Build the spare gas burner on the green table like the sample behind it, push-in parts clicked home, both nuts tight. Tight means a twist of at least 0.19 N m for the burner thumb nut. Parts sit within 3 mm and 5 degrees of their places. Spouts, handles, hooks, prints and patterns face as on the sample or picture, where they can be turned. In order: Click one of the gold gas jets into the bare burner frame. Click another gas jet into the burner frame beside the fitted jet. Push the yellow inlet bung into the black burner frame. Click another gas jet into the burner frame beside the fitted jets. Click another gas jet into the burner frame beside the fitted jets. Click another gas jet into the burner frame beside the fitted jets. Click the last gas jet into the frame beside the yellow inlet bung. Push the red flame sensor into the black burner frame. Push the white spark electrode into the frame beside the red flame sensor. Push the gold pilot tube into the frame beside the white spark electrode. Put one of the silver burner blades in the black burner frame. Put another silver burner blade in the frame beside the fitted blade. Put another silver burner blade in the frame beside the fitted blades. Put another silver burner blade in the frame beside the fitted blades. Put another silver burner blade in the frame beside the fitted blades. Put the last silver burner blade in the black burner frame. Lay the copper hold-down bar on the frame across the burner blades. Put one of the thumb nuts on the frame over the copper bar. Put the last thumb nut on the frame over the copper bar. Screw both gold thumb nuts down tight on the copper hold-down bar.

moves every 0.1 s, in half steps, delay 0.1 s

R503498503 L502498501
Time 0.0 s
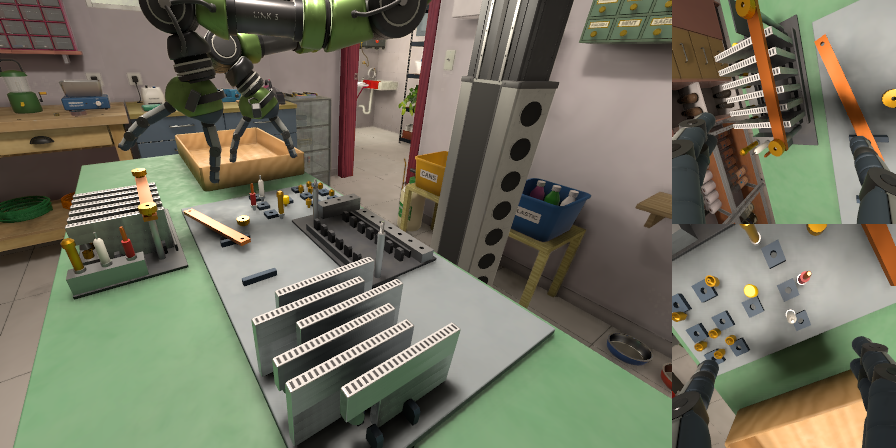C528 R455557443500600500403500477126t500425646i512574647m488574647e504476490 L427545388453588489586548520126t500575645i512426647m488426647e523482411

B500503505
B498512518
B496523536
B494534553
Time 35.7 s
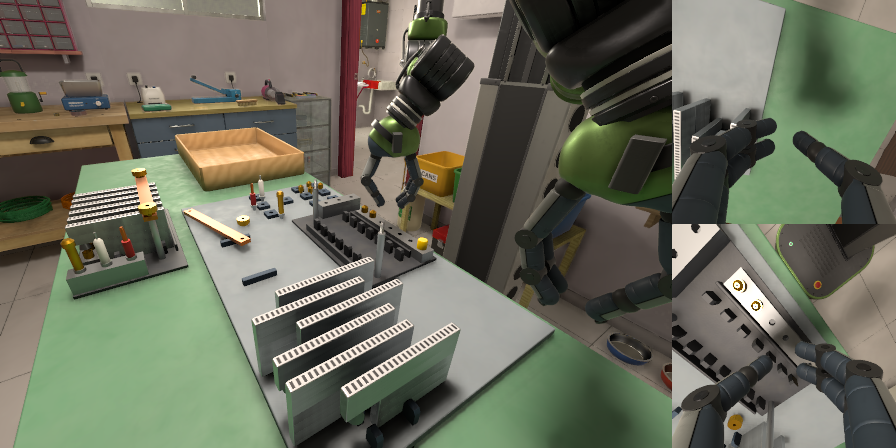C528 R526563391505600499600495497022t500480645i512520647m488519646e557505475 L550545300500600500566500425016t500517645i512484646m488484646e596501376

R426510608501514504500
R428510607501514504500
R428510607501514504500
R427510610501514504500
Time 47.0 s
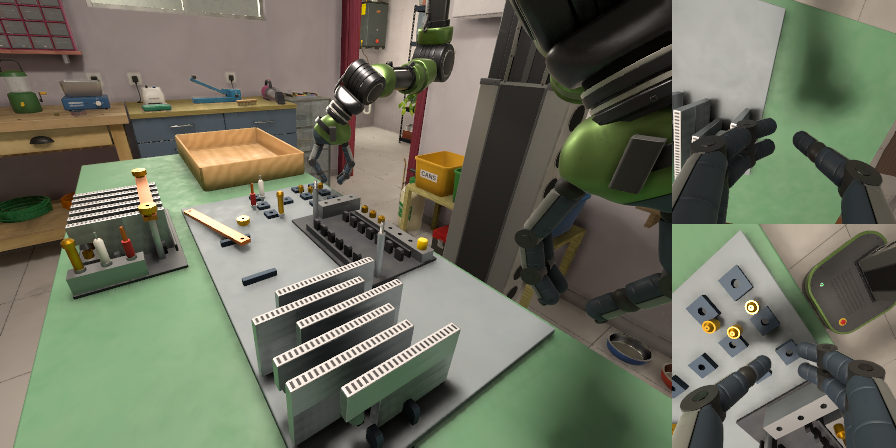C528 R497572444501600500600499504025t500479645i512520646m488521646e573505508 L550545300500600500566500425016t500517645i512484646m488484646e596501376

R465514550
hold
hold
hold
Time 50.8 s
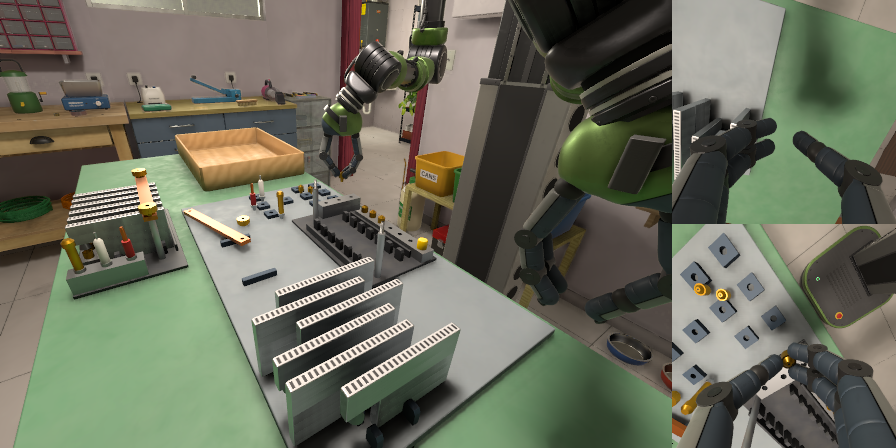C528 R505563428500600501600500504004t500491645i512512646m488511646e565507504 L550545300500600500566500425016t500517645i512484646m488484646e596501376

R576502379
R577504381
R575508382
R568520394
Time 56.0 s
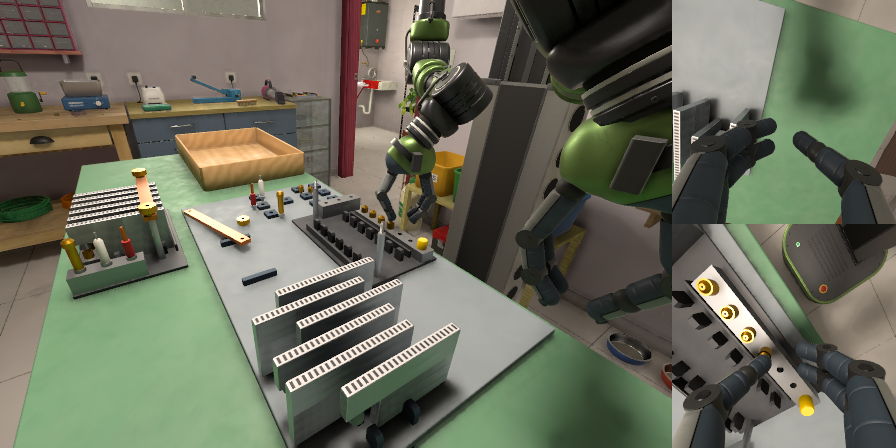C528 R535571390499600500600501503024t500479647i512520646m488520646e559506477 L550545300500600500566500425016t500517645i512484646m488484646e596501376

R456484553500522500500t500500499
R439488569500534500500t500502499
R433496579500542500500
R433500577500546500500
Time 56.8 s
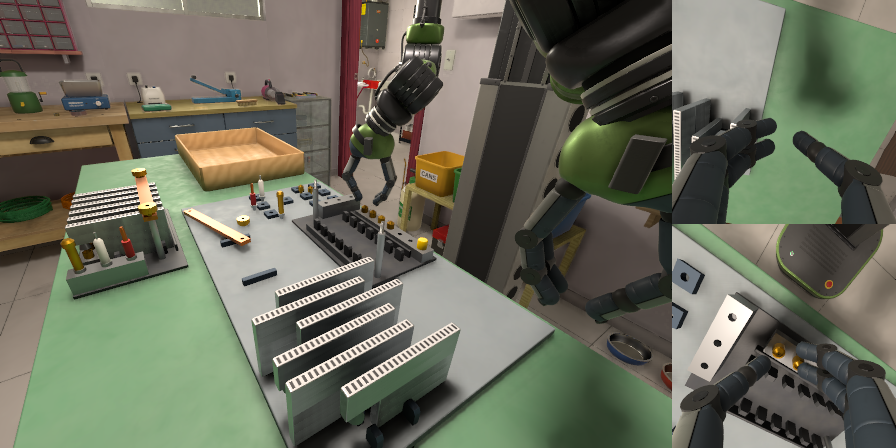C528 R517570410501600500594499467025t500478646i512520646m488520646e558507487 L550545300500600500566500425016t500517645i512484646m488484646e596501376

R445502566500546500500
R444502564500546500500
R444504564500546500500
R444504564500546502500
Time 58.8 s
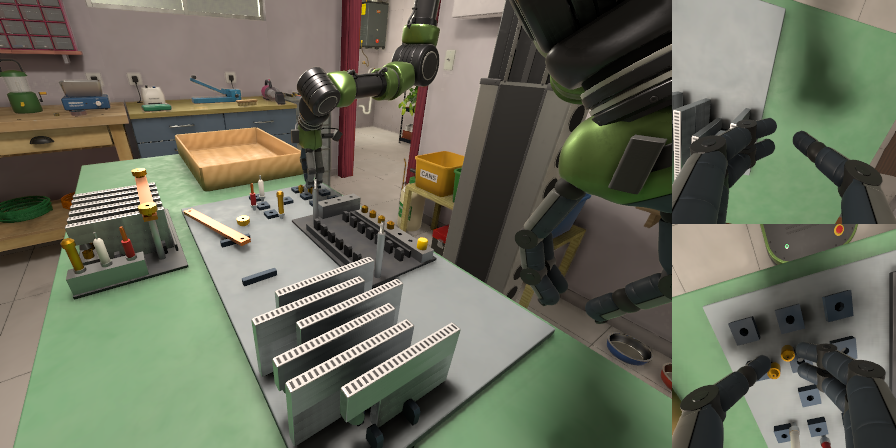C528 R484576448500600500538500407025t500478646i512520646m488520646e554507489 L550545300500600500566500425016t500517645i512484646m488484646e596501376

R500514500500502500500
R502508501
hold
hold
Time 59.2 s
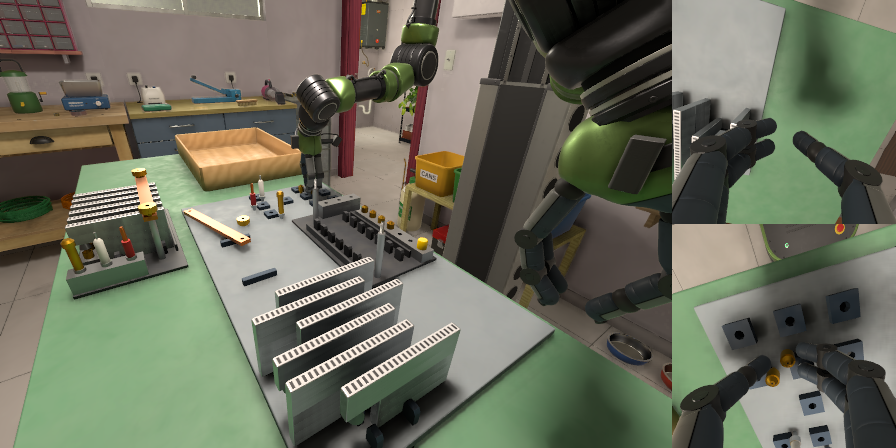C528 R484579448500600500537500407025t500478646i512520646m488520646e554507489 L550545300500600500566500425016t500517645i512484646m488484646e596501376

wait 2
Rt500506500i500496501m500495500
hold
Ri500496500
Rt500506500i500494500m500495500
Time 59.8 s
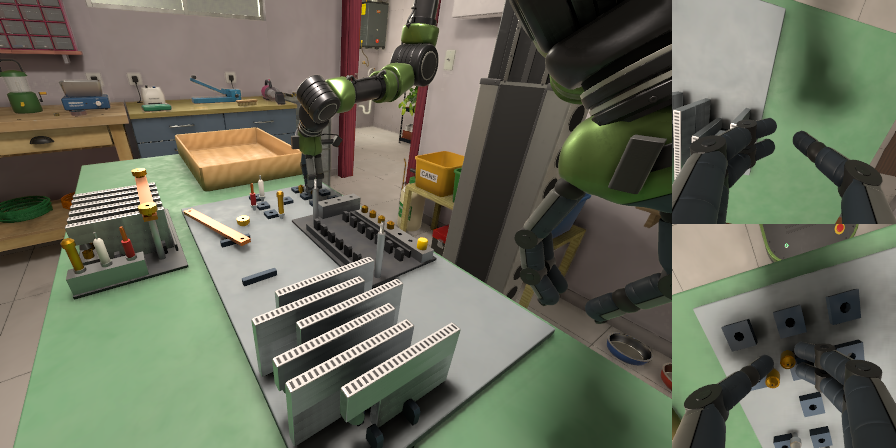C528 R484579448500600500537500407017t500483646i512517647m488517647e554507489 L550545300500600500566500425016t500517645i512484646m488484646e596501376

Rt500505500i500494500m500495500
Rt500506500i500495500m500495500
Rt500506500i500494500m500495500
Rt500501500i500499500m500499500
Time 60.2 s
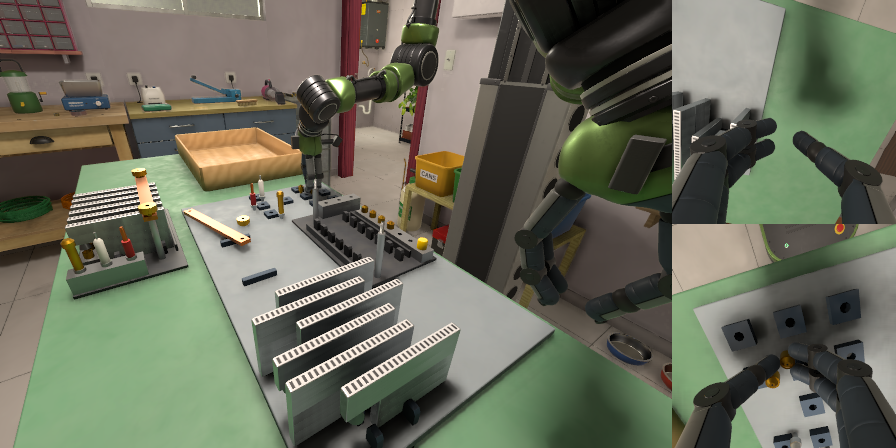C528 R484579448500600500537500407007t500488646i512512647m488512647e554507489 L550545300500600500566500425016t500517645i512484646m488484646e596501376

Rt500504498i500496499m500497499
Rt500507496i500494497m500495497
Rt500509495i500493496m500493497
Rt500508496
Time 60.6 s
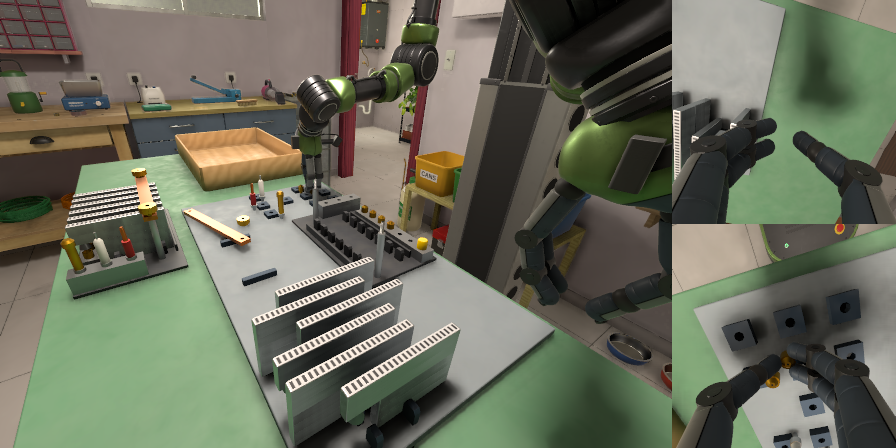C528 R484579448500600500537500407005t500489646i512511647m488512647e554507489 L550545300500600500566500425016t500517645i512484646m488484646e596501376

R503486497500498500500t500508497i500493498m500493498
R508462492500496500500i500493498
R522446474500488500500m500492497
R542444448500478500500
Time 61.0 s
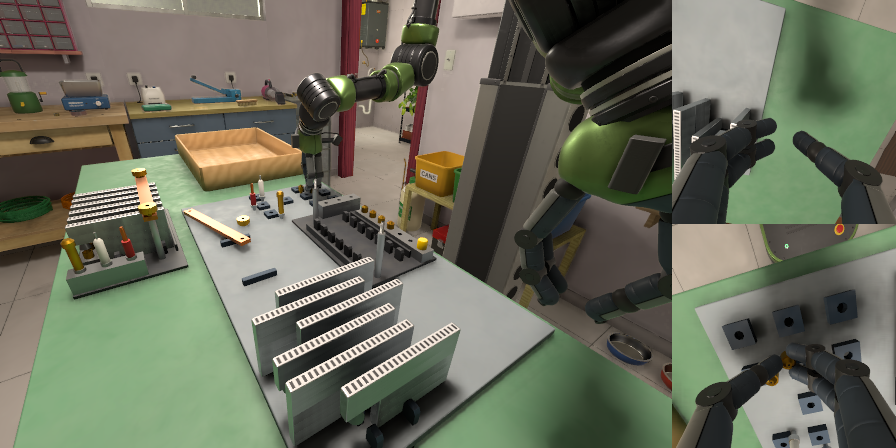C528 R484578448500600500538500407004t500490645i512511647m488511647e554507489 L550545300500600500566500425016t500517645i512484646m488484646e596501376

R560456427500466500500
R566470419500460500500
R566480419500456498500
R561488424498456499500
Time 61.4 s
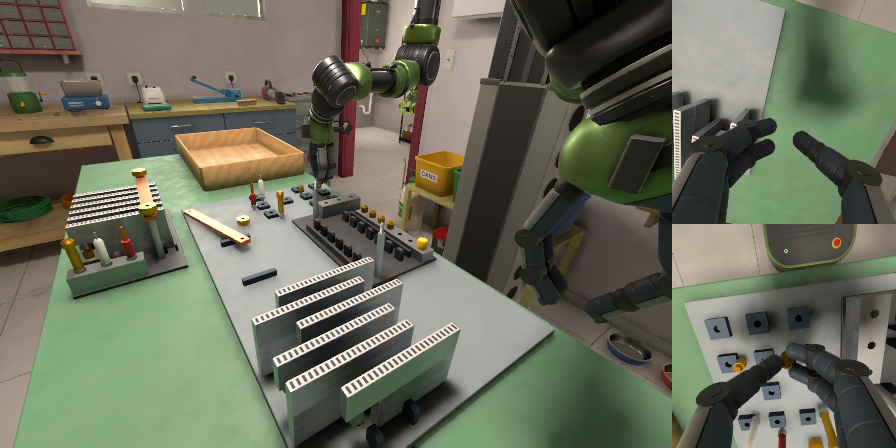C528 R492570437500600500553501415003t500490645i512510647m488511646e556507489 L550545300500600500566500425016t500517645i512484646m488484646e596501376

R558490427498456499500
R555492432498456499500
R553492433498456499500
R553494435498456499500
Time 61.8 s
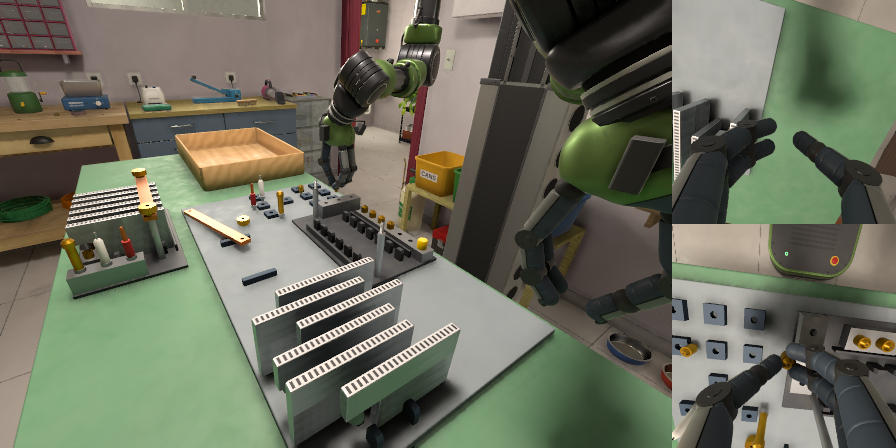C528 R502568424500600500573500431003t500490645i512510647m488511646e556507488 L550545300500600500566500425016t500517645i512484646m488484646e596501376

R553492433498456499500
R553492435500456498500
R553492433500456498500
R553492435500456498500
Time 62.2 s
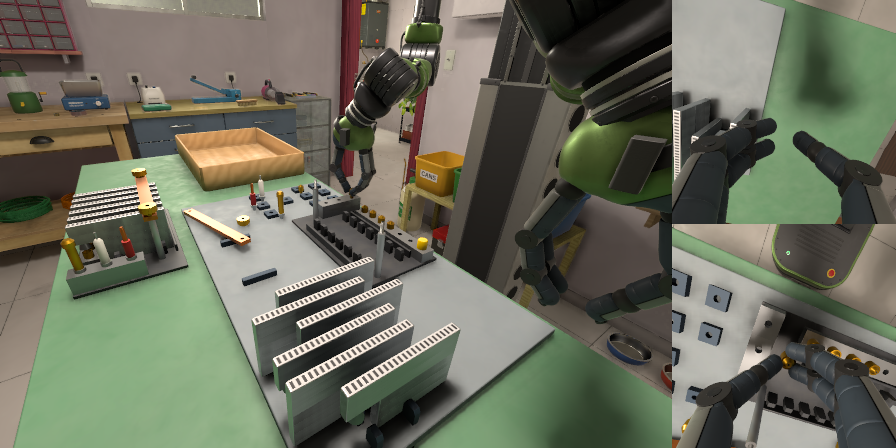C528 R511567412501600500588499452003t500490645i512510647m488511646e556507485 L550545300500600500566500425016t500517645i512484646m488484646e596501376

R554492430498456499500
R558492429498456499500
R563496422498456499500
R567502417500456498500
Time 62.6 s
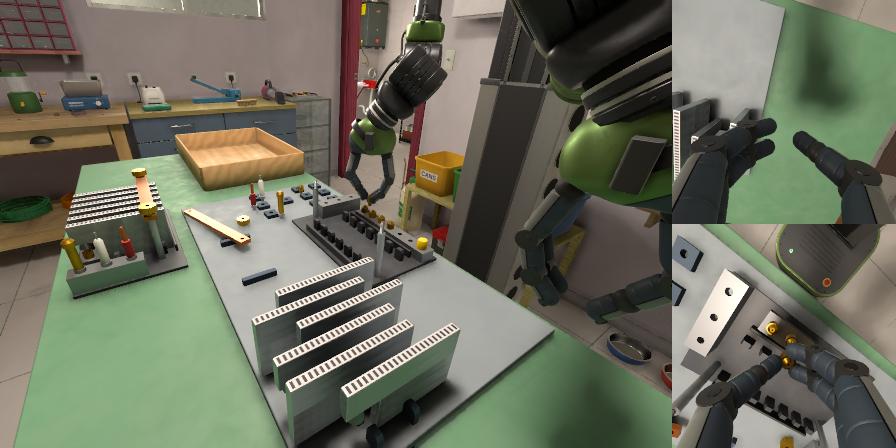C528 R520566400502600500597499476003t500490645i512510647m488511646e556506480 L550545300500600500566500425016t500517645i512484646m488484646e596501376

R563514422500460498500
R552528435500470498500
R535532458498482499500
R519522479
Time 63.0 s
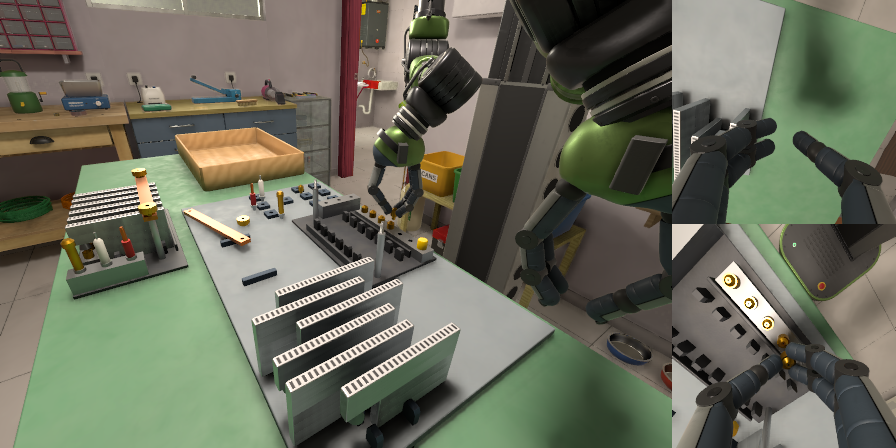C528 R530568387502600501600498500003t500490645i512510647m488511646e557504472 L550545300500600500566500425016t500517645i512484646m488484646e596501376

R507510494498496500500
hold
hold
R501498504
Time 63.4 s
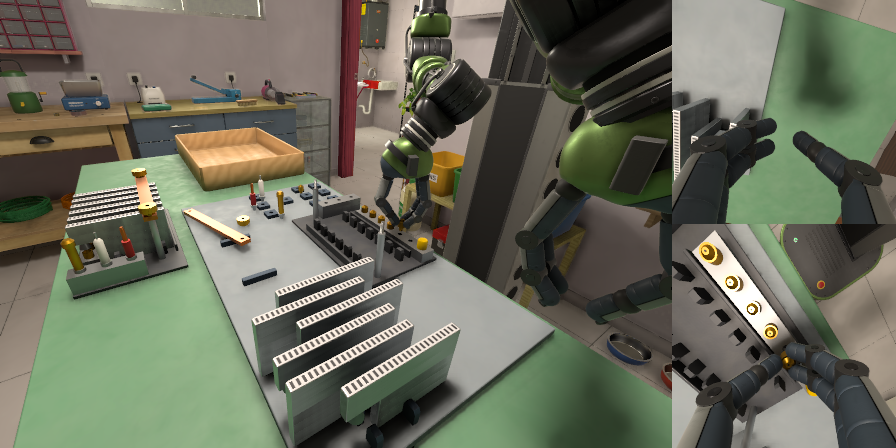C528 R532571383502600500600498504003t500490645i512510647m488511646e557504469 L550545300500600500566500425016t500517645i512484646m488484646e596501376

hold
R499504504499500496500
R499510504499500494500
R497512505
R499512504499500496500
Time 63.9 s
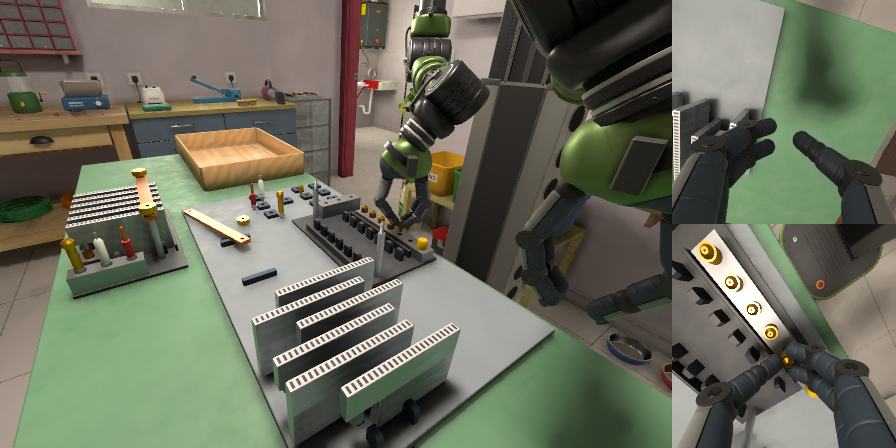C528 R532571384504600500600496504003t500490645i512510647m488511646e557504470 L550545300500600500566500425016t500517645i512484646m488484646e596501376

R499510502
R500510502
hold
hold
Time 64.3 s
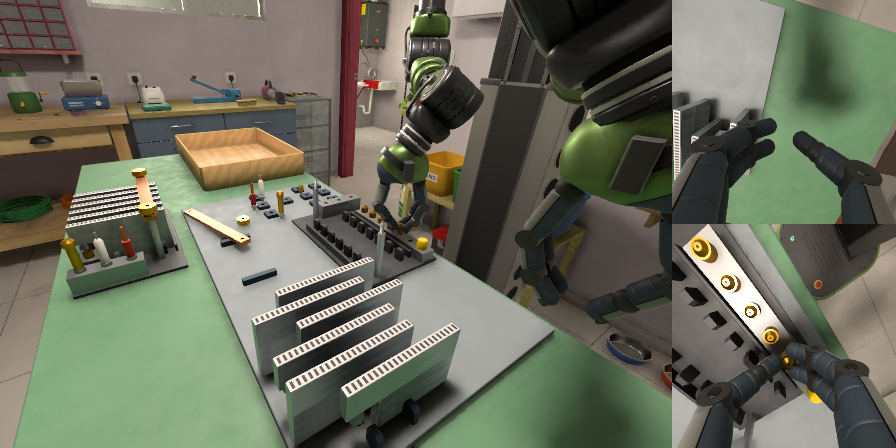C528 R532574384505600499600495504003t500490645i512510647m488511646e557504470 L550545300500600500566500425016t500517645i512484646m488484646e596501376

hold
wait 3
R501498504
hold
hold
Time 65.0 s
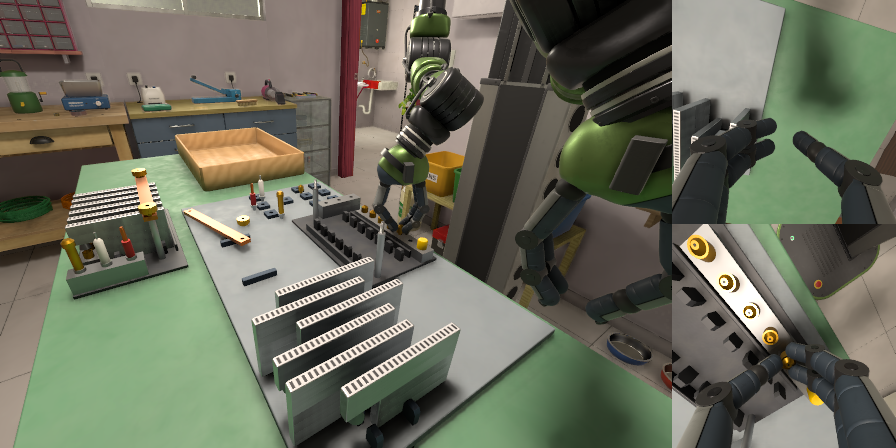C528 R532574384505600499600495504003t500490645i512510647m488511646e557504470 L550545300500600500566500425016t500517645i512484646m488484646e596501376

R501502504t500505498i500495498m500494498
R501506504t500502499i500498499m500498499
Rt500499500i500501500m500501500
R500500502t500498500i500502500m500502500
R505492503500500502500t500497500i500503500m500503500
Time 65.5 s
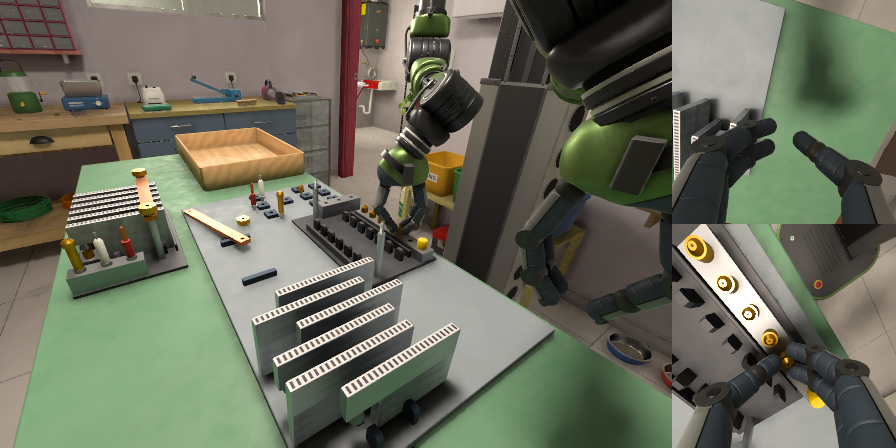C528 R532575384505600500600495504005t500489645i512511647m488512647e557504470 L550545300500600500566500425016t500517645i512484646m488484646e596501376

R509484502501500504500t500496500i500505500m500504500
R517478504t500491500i500509500m500510500
R526476504500500506500m500507500
R530482505500500506500i500504500m500504500
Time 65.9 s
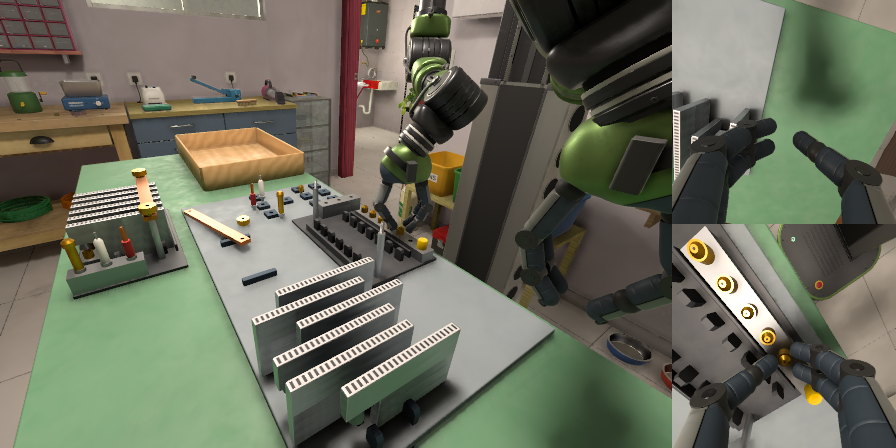C528 R533573384504600500600496504015t500484645i512516647m488516647e557504470 L550545300500600500566500425016t500517645i512484646m488484646e596501376

R530488505500500506500
R524496504
R513502503
R507512504
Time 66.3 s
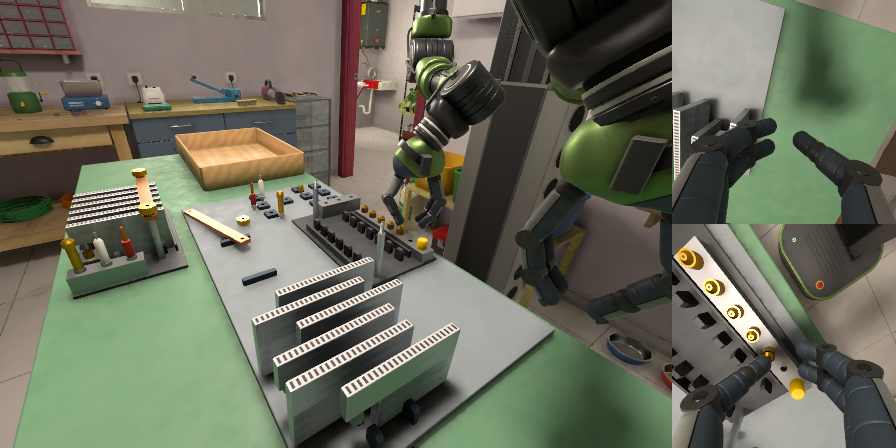C528 R538571384500600500600500504025t500479645i512520647m488521647e559504471 L550545300500600500566500425016t500517645i512484646m488484646e596501376

R502520508
R501524510
R502528514
R502530514502500500500
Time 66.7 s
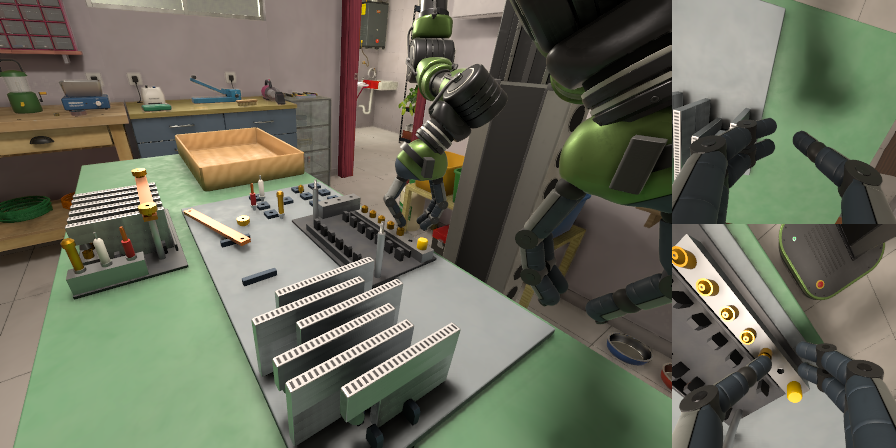C528 R538572384500600499600500504024t500480644i512520647m488521647e559504471 L550545300500600500566500425016t500517645i512484646m488484646e596501376

R503526514t500498502
R502514510
R503502505t500497503
R503500503t500497503
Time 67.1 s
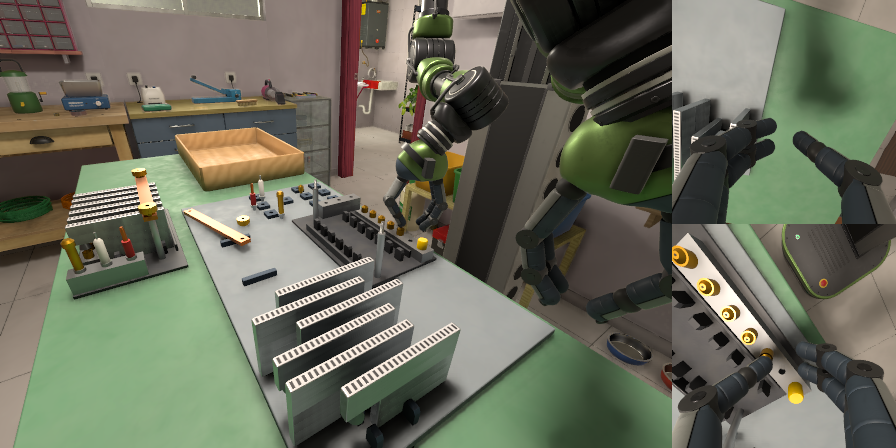C528 R538572384498600499600502504023t500480644i512520647m488521647e559504471 L550545300500600500566500425016t500517645i512484646m488484646e596501376

Rt500497503
hold
hold
hold
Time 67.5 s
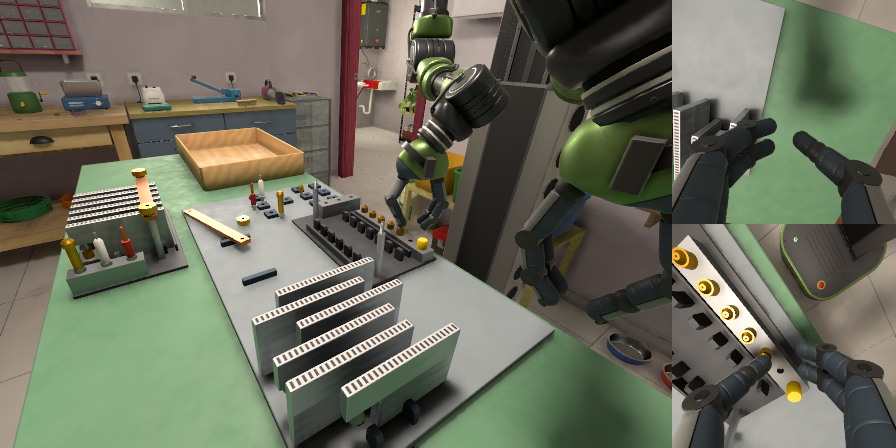C528 R538572384499600500600501504024t500479646i512520647m488521647e559504471 L550545300500600500566500425016t500517645i512484646m488484646e596501376

hold
R499500502
R497494505
R482488519t500498500
R465484540
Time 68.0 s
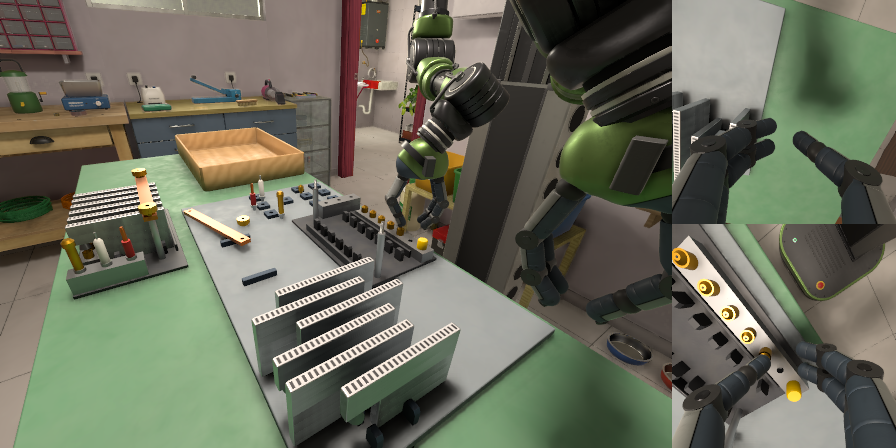C528 R538571384500600500600500504026t500478647i512520647m488521647e559504471 L550545300500600500566500425016t500517645i512484646m488484646e596501376

R440486565500496500500t500501499
R424492583500494500500
R414498592500492500500
R411502595t500501499
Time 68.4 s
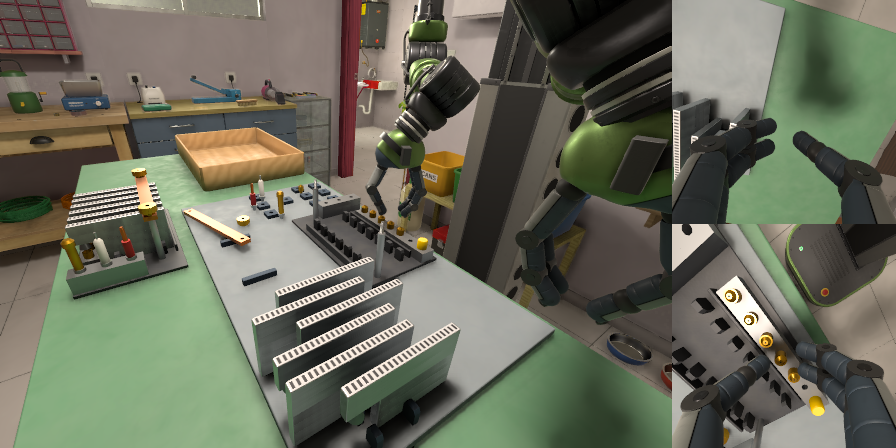C528 R528569395500600500600500506025t500478646i512520647m488521647e558506479 L550545300500600500566500425016t500517645i512484646m488484646e596501376

R411502595498492500500
R411504595499492502500
R411504595500492502500
R411504595500492502500
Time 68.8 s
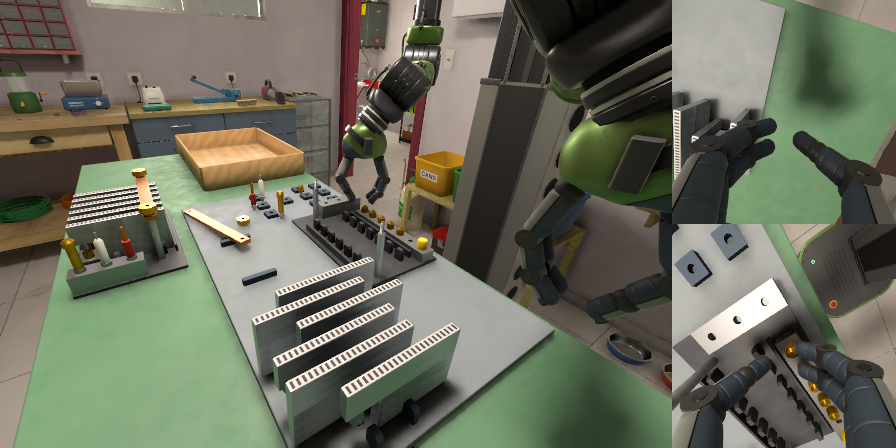C528 R513570411501600500599500510025t500479645i512520647m488521647e559507493 L550545300500600500566500425016t500517645i512484646m488484646e596501376

R411504595500492502500
R411506595500492502500
R411506595500492502500
R411504595500492502500
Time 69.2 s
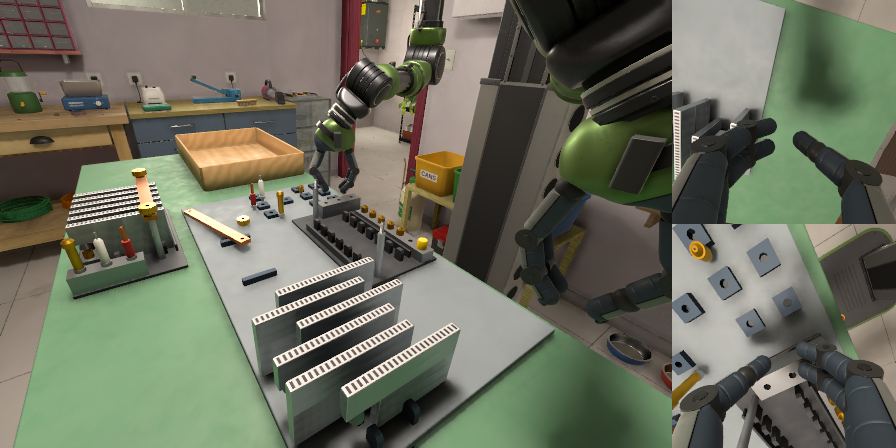C528 R498571427501600500599499515025t500479645i512520647m488521647e564507500 L550545300500600500566500425016t500517645i512484646m488484646e596501376

R411506595500492502500
R413508595500494502500
R422512584500494502500
R437514568
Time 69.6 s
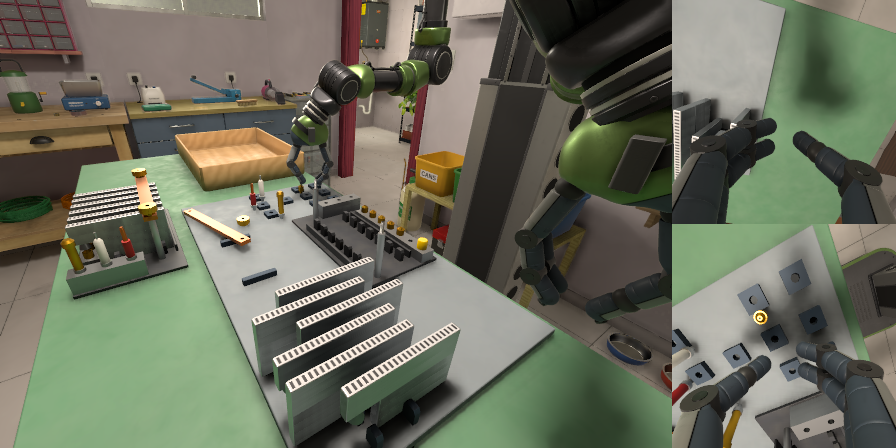C528 R483572442501600500598499519025t500479645i512520647m488521647e567507500 L550545300500600500566500425016t500517645i512484646m488484646e596501376

R459510543
hold
hold
hold
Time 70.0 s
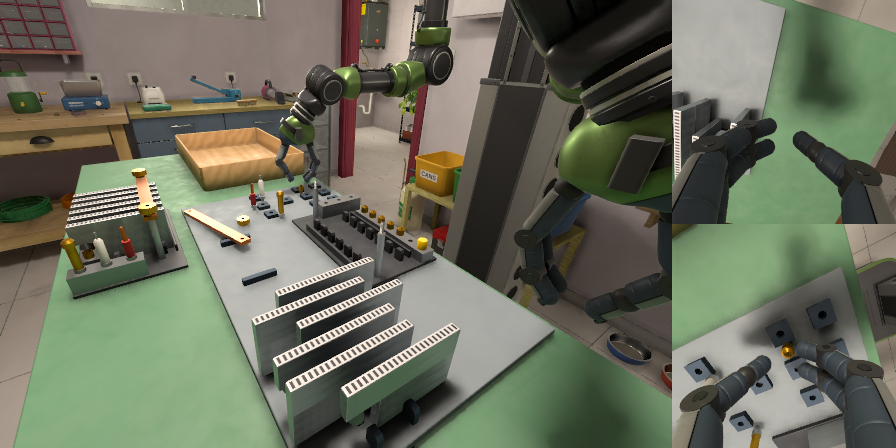C528 R476574450500600500598500521025t500479645i512520647m488521647e567507498 L550545300500600500566500425016t500517645i512484646m488484646e596501376

hold
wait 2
R502500500
hold
hold
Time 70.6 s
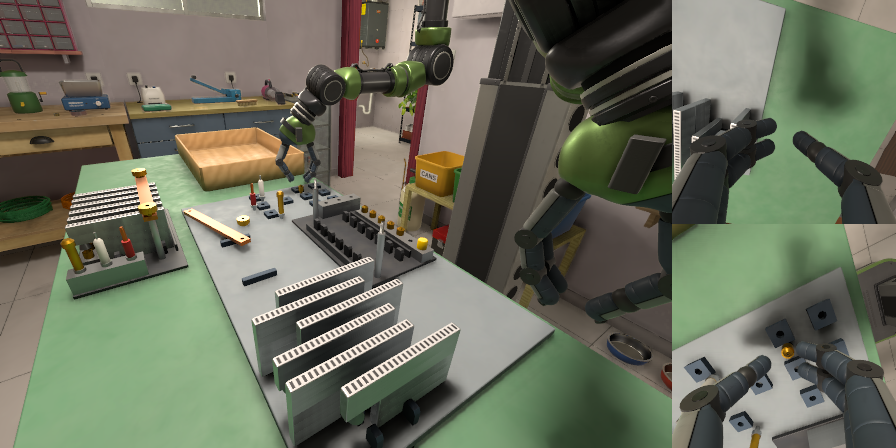C528 R477574449500600500598500521025t500479645i512520647m488521647e567507498 L550545300500600500566500425016t500517645i512484646m488484646e596501376

R502500501
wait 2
R502510501
R502518501
R502524501
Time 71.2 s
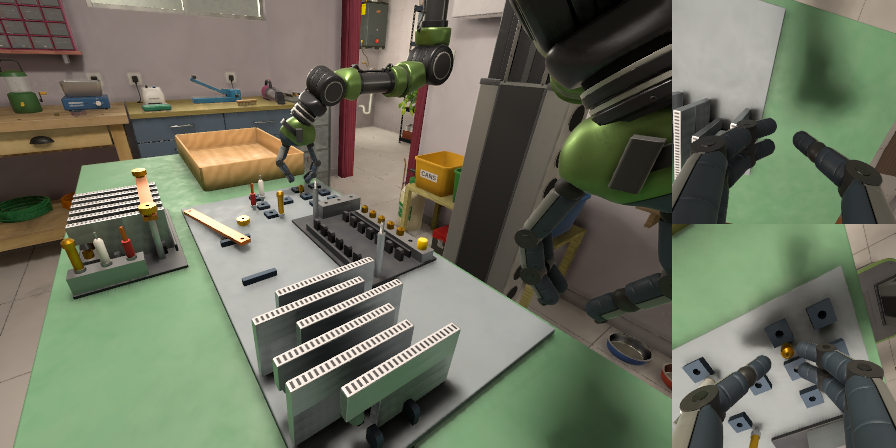C528 R477575449500600500598500521025t500479645i512520647m488521647e567507498 L550545300500600500566500425016t500517645i512484646m488484646e596501376

R500524502
R500520502
R500514502
hold
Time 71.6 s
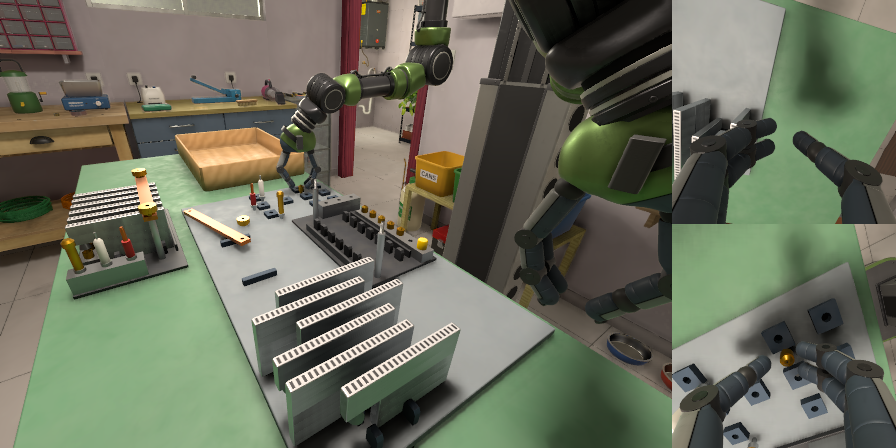C528 R477579449500600500598500521025t500479645i512520647m488521647e566507498 L550545300500600500566500425016t500517645i512484646m488484646e596501376

hold
hold
Rt500504500i500495500m500496500
Rm500495500
Rt500504500i500494500m500495500
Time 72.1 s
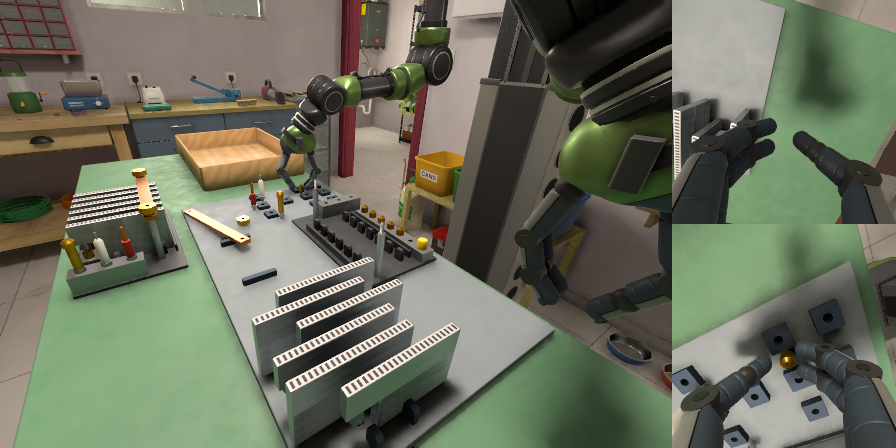C528 R477579449500600500598500521019t500481645i512517647m488518647e566507498 L550545300500600500566500425016t500517645i512484646m488484646e596501376

Rt500504500i500494500m500495500
Rt500504500i500494500m500495500
Rt500504500i500494500m500495500
Rt500504500i500494500m500495500
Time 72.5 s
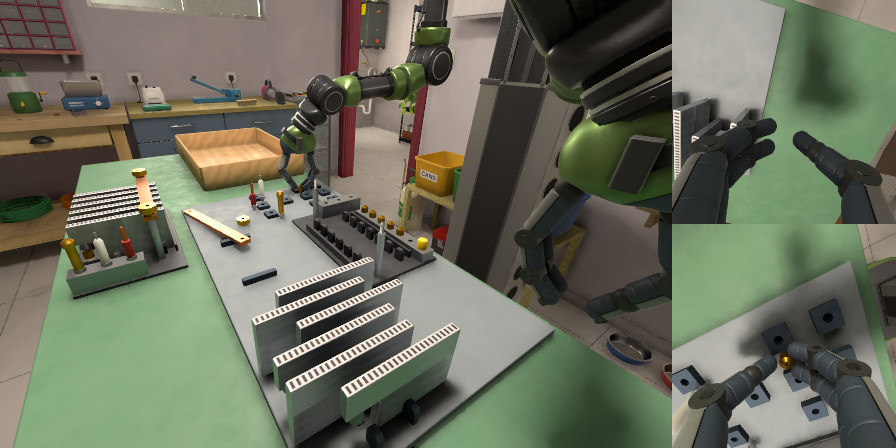C528 R477579449500600500598500521010t500485645i512512647m488513647e566507498 L550545300500600500566500425016t500517645i512484646m488484646e596501376

Rt500504500i500494500m500495500
Rt500501499i500498499m500499499
Rt500504498i500497498m500497498
Rt500507497i500495497m500495497
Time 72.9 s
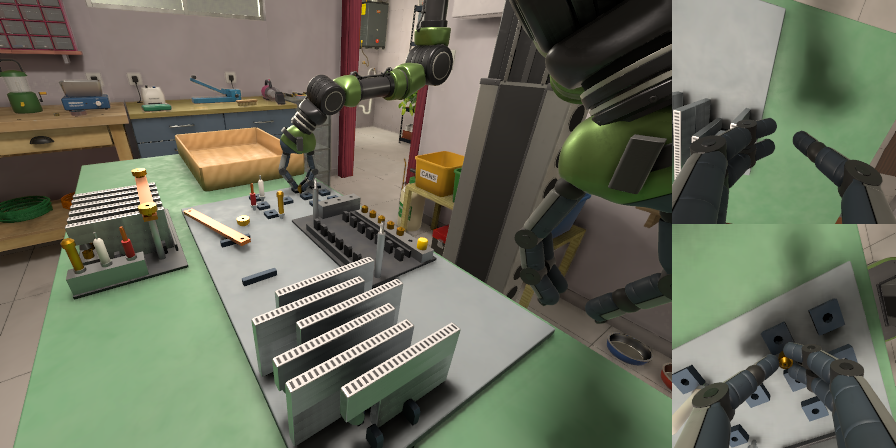C528 R477579449500600500598500521006t500486646i512508647m488511647e566507498 L550545300500600500566500425016t500517645i512484646m488484646e596501376

Rt500509496i500494497m500493497
R502496500t500508497m500494498
R507476494
R515454486500498500500
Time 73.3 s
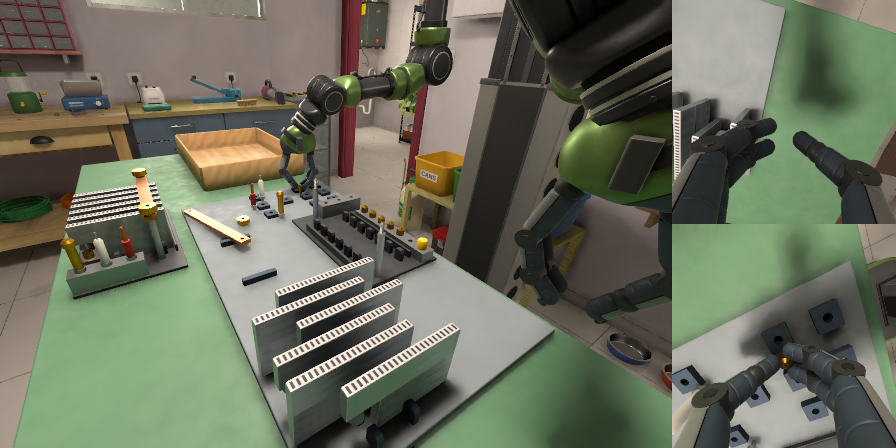C528 R477579449500600500598500521004t500488645i512508646m488510646e566507498 L550545300500600500566500425016t500517645i512484646m488484646e596501376

R535444460500496498500
R558450436500492498500
R575464415500490498500
R583474406500488498500
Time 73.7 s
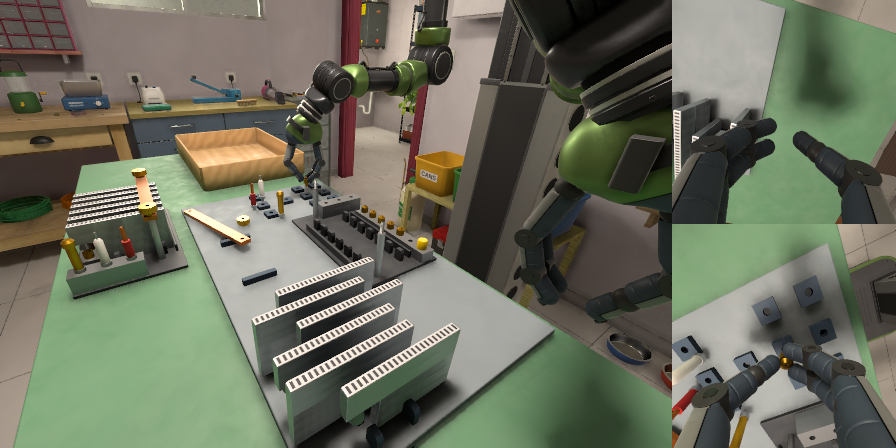C528 R483571442500600500597500523004t500488645i512508646m488510646e567507499 L550545300500600500566500425016t500517645i512484646m488484646e596501376

R584482402500486498500
R584488402500484498500
R584490402500484498500
R587492403500484498500
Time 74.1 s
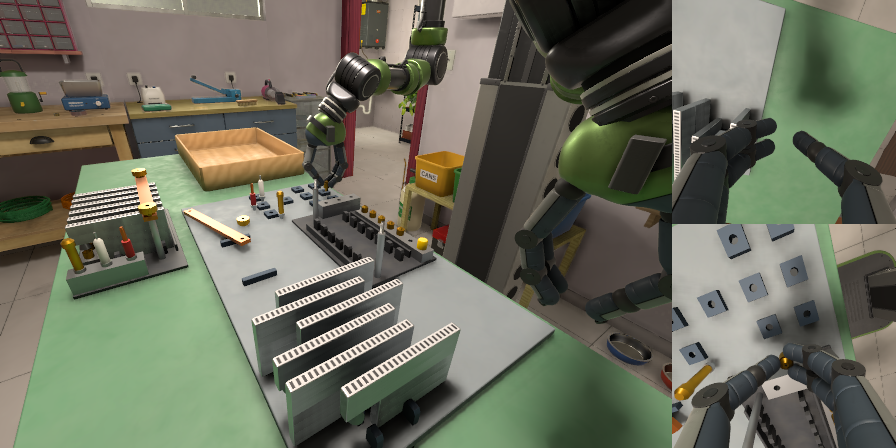C528 R498568423501600501595499532004t500488645i512508646m488510646e564507499 L550545300500600500566500425016t500517645i512484646m488484646e596501376

R586490402498484499500
R587490403500484498500
R585490404500484498500
R585490404499484496500
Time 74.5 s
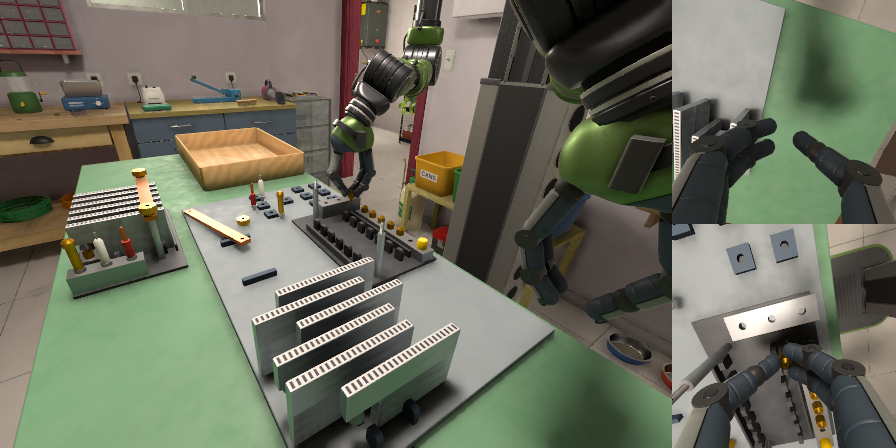C528 R511567408501600501592499540004t500488645i512508646m488510646e560507495 L550545300500600500566500425016t500517645i512484646m488484646e596501376

R584490402499484496500
R584492402500484498500
R584496402500486498500
R581506407500488498500
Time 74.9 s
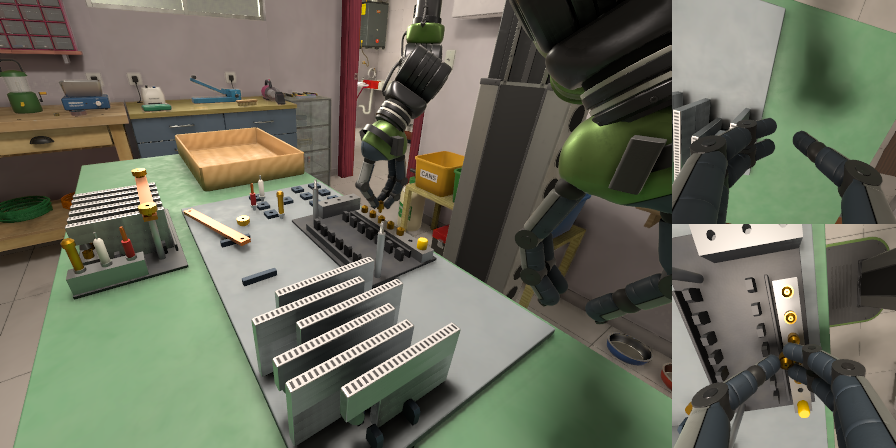C528 R525565391502600501587498548004t500488645i512508646m488510646e558507485 L550545300500600500566500425016t500517645i512484646m488484646e596501376

R569520424500492498500
R550534446500494498500
R528530472
R514516488
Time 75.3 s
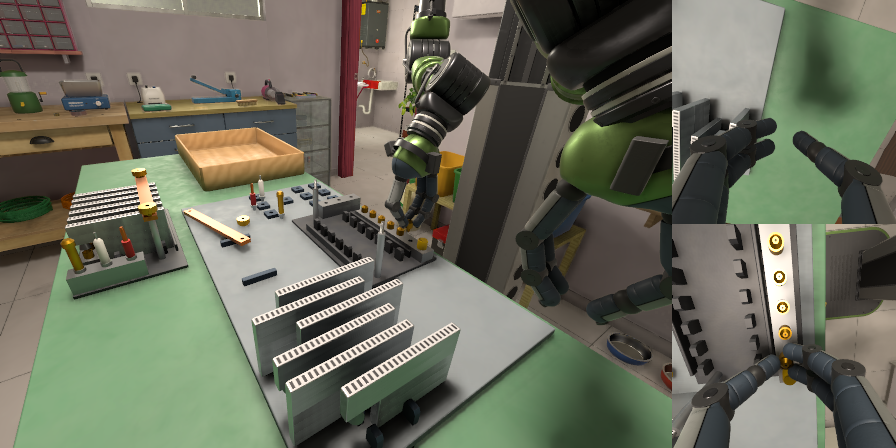C528 R535569378502600502585497553004t500488645i512508646m488510646e558505473 L550545300500600500566500425016t500517645i512484646m488484646e596501376

hold
hold
hold
hold
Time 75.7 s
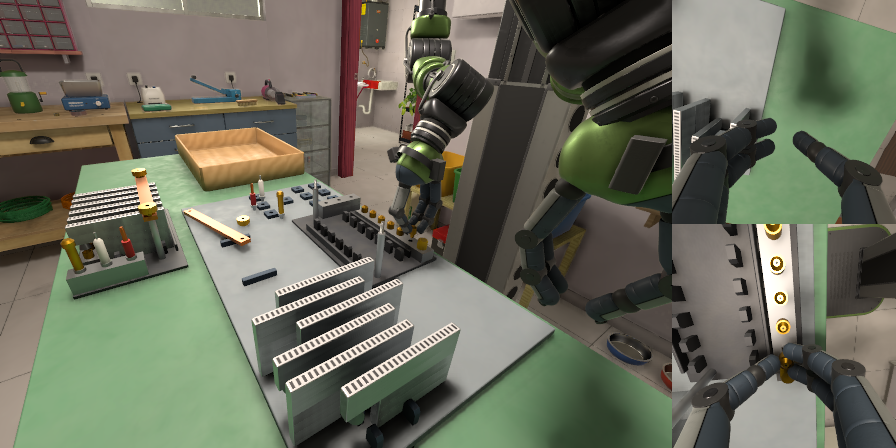C528 R536571377503600501585497553004t500488645i512508646m488510646e558504471 L550545300500600500566500425016t500517645i512484646m488484646e596501376

hold
hold
R499498504
R497498505
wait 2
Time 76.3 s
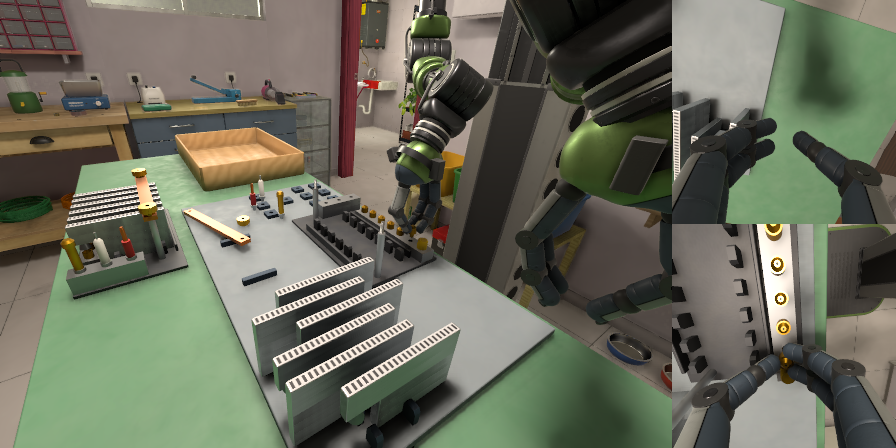C528 R536571377503600501585497553004t500488645i512508646m488510646e558504471 L550545300500600500566500425016t500517645i512484646m488484646e596501376

hold
R503500503494500508500
R505504505491500515500
R506506507491500515500
R503508505
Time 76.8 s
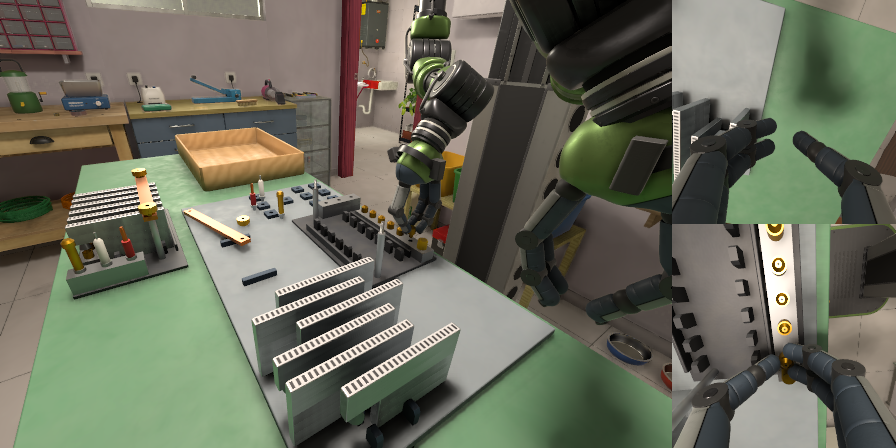C528 R536571377499600499585501553004t500488645i512508646m488510646e558505473 L550545300500600500566500425016t500517645i512484646m488484646e596501376

R501510504
R500510502
R500510502
R500510502
